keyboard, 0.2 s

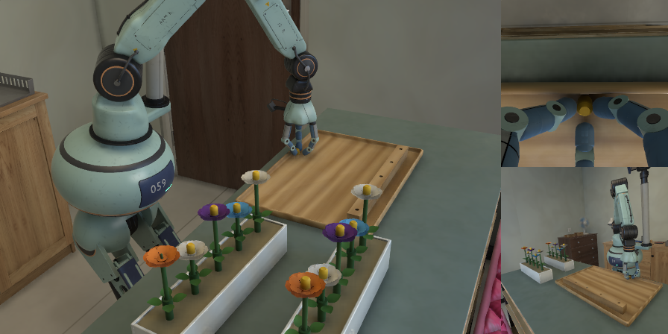R 119 676 1389, 0 100 0, 87 0 50, 18, tips 0 -17 146, 15 9 147, -15 9 147. Base. Camera 699, -2 46 89, 100 3 0

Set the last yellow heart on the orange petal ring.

> x4 thumb 0 -1 -1 index -1 -1 -2 middle 0 -1 -2
